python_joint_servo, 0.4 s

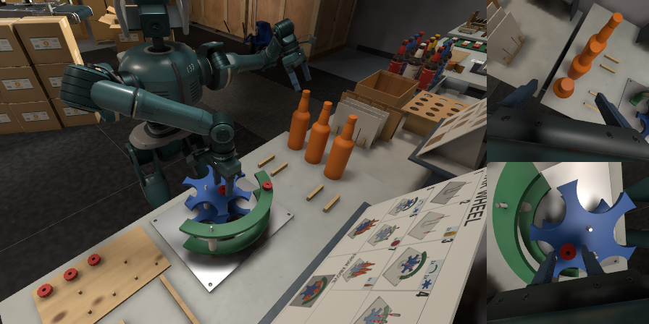R joints 120 15 -124 89 -59 68 149, 477 -57 163, 0 0 -100, -100 -1 0, 48. L joints 140 105 -97 132 -95 108 43, 313 453 303, 50 18 -85, 35 -94 0, 110. Torso joints 367. Base. Camera 919 -362 724, -57 49 -65, 63 78 3
right.servo_j([2.088, 0.258, -2.163, 1.561, -1.022, 1.186, 2.602])
right.gripper.move(0.048)
left.servo_j([2.451, 1.833, -1.691, 2.304, -1.659, 1.876, 0.749])
left.gripper.move(0.110)
torso.move(0.367)
base.move(0.000, 0.000, 0.000)

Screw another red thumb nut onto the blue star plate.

right.servo_j([2.134, 0.530, -2.133, 1.756, -1.124, 1.264, 2.015])
left.servo_j([2.450, 1.836, -1.693, 2.305, -1.661, 1.874, 0.747])
